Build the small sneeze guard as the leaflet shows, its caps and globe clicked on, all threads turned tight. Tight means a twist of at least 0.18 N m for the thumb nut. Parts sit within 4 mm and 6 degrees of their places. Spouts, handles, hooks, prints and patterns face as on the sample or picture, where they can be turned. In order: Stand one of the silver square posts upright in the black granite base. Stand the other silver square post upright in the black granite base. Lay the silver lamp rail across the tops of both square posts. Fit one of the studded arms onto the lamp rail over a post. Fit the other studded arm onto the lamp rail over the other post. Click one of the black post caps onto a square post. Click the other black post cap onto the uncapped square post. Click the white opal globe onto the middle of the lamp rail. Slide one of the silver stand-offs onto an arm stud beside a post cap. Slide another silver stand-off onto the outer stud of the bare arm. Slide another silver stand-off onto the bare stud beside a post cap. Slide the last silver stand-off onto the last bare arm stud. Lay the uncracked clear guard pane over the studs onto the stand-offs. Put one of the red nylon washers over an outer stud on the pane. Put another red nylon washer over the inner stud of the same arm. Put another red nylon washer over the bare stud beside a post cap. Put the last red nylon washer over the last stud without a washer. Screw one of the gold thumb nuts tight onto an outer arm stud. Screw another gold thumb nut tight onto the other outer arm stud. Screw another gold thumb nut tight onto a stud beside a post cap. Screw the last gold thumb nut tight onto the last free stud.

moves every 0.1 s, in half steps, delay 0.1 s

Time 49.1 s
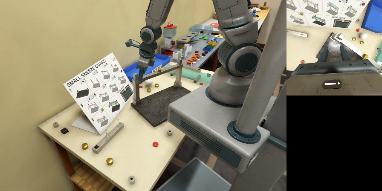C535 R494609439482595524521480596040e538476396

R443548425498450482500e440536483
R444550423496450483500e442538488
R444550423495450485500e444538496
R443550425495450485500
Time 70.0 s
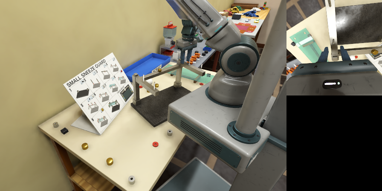C535 R559608487500600499418500442039e517502429

R524452522500478500500e523478500
R543490538500460500500e535490542
R563518554500444500500e547502572
R571530562500436500500e556508584
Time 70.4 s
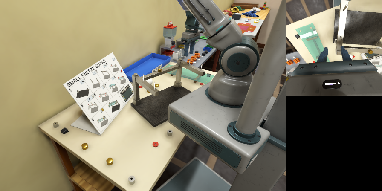C535 R565601493501600499431500427042e521497428

R574536563502432501500e561514586
R572538564502430501500
R571540562502430501500
R567544560501430498500
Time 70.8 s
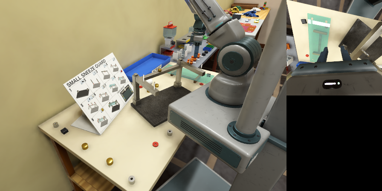C535 R580608506500600499473499404042e533500446

R566550557501430498500
R562556556500430500500
R562562556502430501500
R561564553502430501500
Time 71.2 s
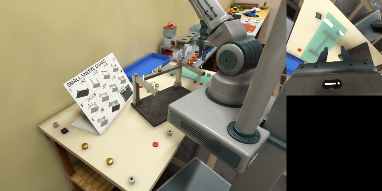C535 R595621519500600499529499404042e550509464

R560566551503430499500e564554557
R558566550503430499500e563558552
R557568552502430501500e567562547
R557566552500430500500
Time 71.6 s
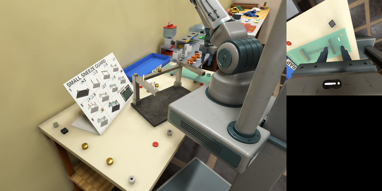C535 R607635529500600500571500430042e564521475

R555560547501436498500
R548552542503444499500
R535538531502458501500
R524526520500472500500
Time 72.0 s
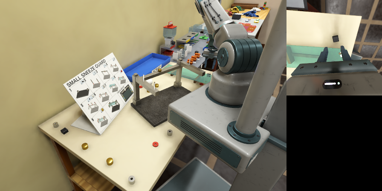C535 R617646538500600500593500463042e576533481

R511512511500486500500
R503504503501494498500
R499500502
hold
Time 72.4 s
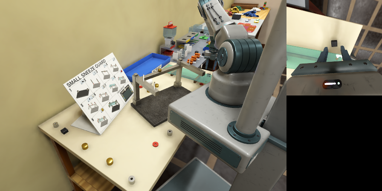C535 R619648539500600500595500470042e578535482

hold
hold
R501516498
R501534498501502503500
R501544498
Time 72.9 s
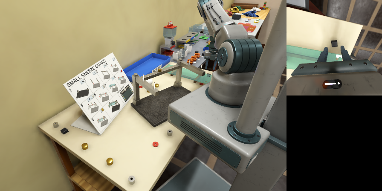C535 R619650539500600500595500470042e579537483

R501544498500502500500
R501540498
R500536500
R500520500
